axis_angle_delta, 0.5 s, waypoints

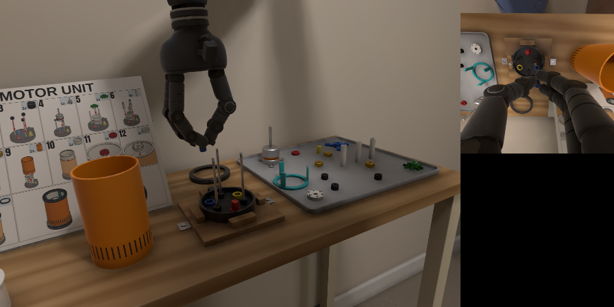R 572 -24 166, -1 -1 -100, 39 92 -1, 0, tips 0 -13 176, 15 6 176, -15 14 179. Base. Camera 163 308 307, 68 -66 -32, -71 -70 -7

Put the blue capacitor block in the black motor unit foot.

position: 0.0 -0.2 -5.8; rotation: 0.79 -0.45 0.41 0.4; thumb: 0.0 0.5 -0.2; index: 0.0 0.0 0.0; middle: 0.0 -0.6 -0.2
base: 0.0 0.0 0.0
